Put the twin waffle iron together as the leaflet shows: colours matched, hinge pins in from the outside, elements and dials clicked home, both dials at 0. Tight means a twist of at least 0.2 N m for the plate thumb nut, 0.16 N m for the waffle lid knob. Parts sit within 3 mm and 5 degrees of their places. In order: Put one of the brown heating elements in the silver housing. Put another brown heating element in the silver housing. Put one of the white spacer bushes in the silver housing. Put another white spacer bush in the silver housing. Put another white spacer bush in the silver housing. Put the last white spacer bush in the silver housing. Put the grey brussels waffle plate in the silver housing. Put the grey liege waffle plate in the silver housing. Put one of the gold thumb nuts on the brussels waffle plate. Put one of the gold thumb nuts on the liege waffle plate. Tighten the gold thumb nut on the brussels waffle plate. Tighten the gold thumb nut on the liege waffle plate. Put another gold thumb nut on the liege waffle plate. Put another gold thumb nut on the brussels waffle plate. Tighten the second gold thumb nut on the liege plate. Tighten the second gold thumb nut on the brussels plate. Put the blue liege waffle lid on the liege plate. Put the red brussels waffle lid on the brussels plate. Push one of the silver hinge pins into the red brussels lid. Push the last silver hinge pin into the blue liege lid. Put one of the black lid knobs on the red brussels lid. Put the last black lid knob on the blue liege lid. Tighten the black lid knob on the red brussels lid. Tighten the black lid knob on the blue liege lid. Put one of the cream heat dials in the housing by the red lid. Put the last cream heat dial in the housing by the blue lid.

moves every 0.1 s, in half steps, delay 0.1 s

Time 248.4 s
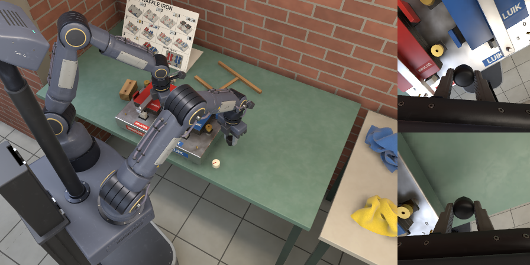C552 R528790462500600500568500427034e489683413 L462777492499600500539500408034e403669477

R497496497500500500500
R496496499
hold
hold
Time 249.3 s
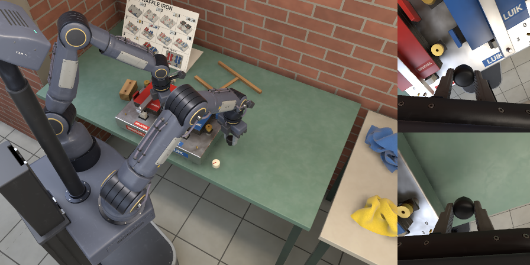C552 R526789463500600500577500436034e489682412 L460777492499600500550500414034e402668475

R461482508500418500500 L474492505500416498500
R459482510500412500500 L472492506500412498500
R459482508500410500500 L472492506500410500500
R458482507500408500500 L470492506500406500500
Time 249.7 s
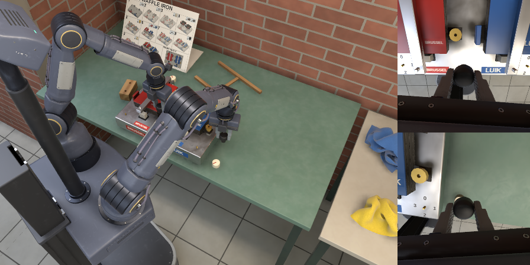C552 R519786464500600500600500492034e489680407 L455775494500600500591500459034e399666470

R459482508500408500500 L472490506500408500500
R457482509500408500500 L472490506500408500500
R459480510500412500500 L472492506500410500500
R459482508500410500500 L472492506500408498500
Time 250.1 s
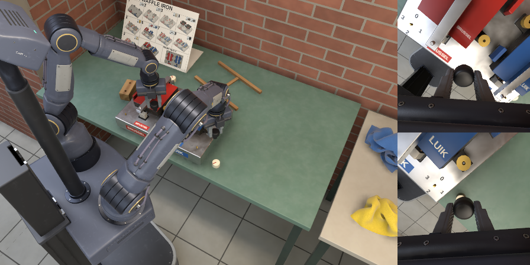C552 R510782466500600500582500557034e490679404 L449774495500600500597500526034e397664465

R459482508500408500500 L472492506500408498500
R458482507500410500500 L472492504500410500500e501498465
R459482508500410500500 L471492504500408500500e506500462
R459482508500408500500 L472492506500408500500
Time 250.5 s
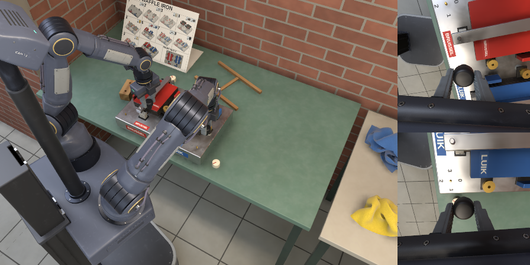C552 R501778468500600500528500596034e490679402 L444772496500600500558500582034e396663458

R457482509500408500500 L472492506500408500500
R459482510500410500500 L472492506500410500500
R459482508500412500500 L470492506500410500500
R459482508500412500500 L470492506500410500500
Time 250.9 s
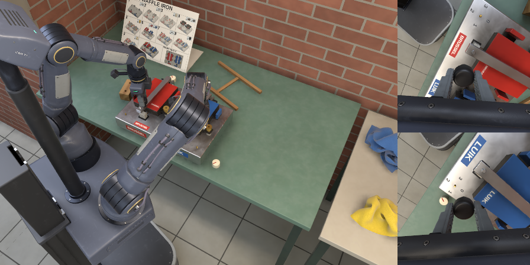C552 R493775470500600500460500592034e491680401 L438771498500600500492500600034e397664450

R458482507500410500500 L472492504500414500500
R459482508500410500500 L477494503500430500500
R459482508500412500500 L483494503500446500500e535518460
R468486505500428500500 L491496502500470502500e531518468
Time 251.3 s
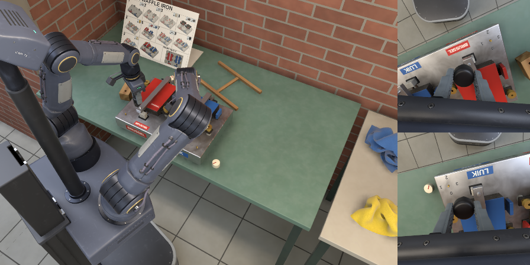C552 R484771472500600500412500547034e493681401 L433769499501600500438501579034e402666442

R477490503500446502500 Le515508489
R485494503500470502500
L498500500500500498500
hold
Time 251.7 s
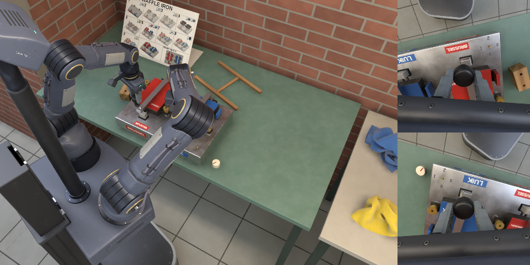C552 R480769473500600500401500515034e494682402 L432769499500600500432500573034e404667441

hold
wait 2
R498498498
L497500497
hold
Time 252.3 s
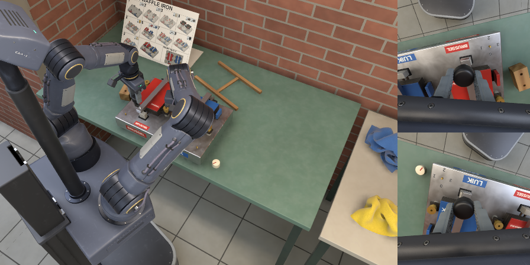C552 R480769473500600500401500515034e494682401 L432769499500600500431500573034e403667441

L498498498
hold
hold
R498514510 L502514511
R497530522500502498500 L506528520500502500500
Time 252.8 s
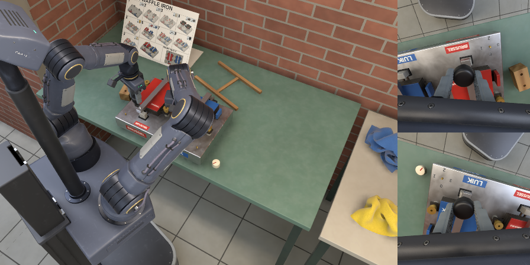C552 R480770474500600500401500516034e494683402 L432770500500600500432500573034e404667441

R497536522 L506536520
R495534513 L502534511500502500500
R495530503 L500530502
R497528497 L498526500
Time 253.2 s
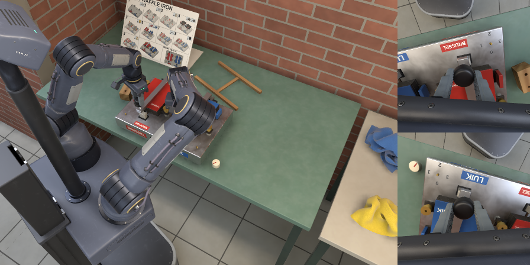C552 R480778477500600500401500516034e495686408 L434778503500600500433500574034e410669447

R498516498 L498516500
hold
hold
R500500498500548500500 L498498498502548500500
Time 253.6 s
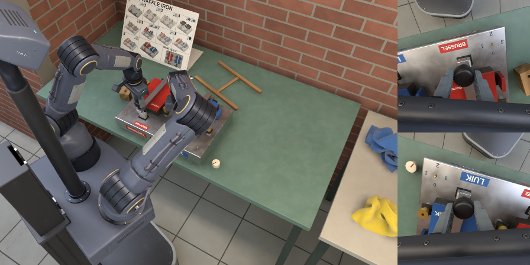C552 R480780477500600500401500516034e496687409 L434780503500600500433500574034e412670448

R500500498500598500500 L498498498502596500500
R498500500500618500500 L496498499502618500500
R498500500500618500500 L498500500502620500500
R498500500500616500500 L498500500502618500500
